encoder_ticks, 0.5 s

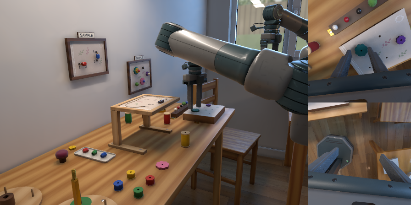R joints 129 68 -89 131 -54 107 -111, 364 -342 246, 0 0 -100, 0 -100 0, 128. L joints 108 4 -108 83 111 -76 68, 608 -71 66, 0 0 -100, -10 -99 0, 51. Torso joints 554. Base. Camera -62 858 380, 70 -67 -25, -70 -72 -3
3514,2820,1033,3535,1435,3267,781,128,3279,2095,819,2993,3306,1178,2819,51,554,0,0,2048

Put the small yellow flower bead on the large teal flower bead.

3512,2821,1032,3537,1433,3266,780,128,3352,2233,823,3033,3348,1119,2769,40,555,0,0,2048
